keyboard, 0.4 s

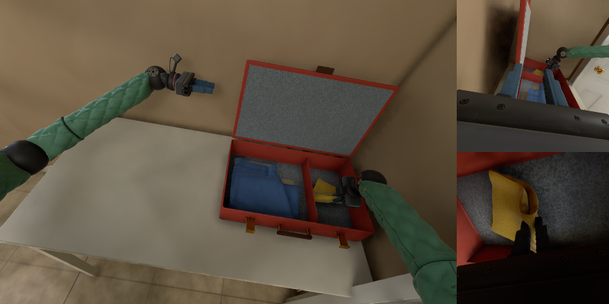R 546 730 409, 4 97 24, -6 24 -97, 10. L -13 455 694, 99 0 -12, -12 -12 -99, 36. Base. Camera 799, 9 76 64, 99 -12 0

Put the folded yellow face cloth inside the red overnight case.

R> a5 f17 s15 q3 l1 x3
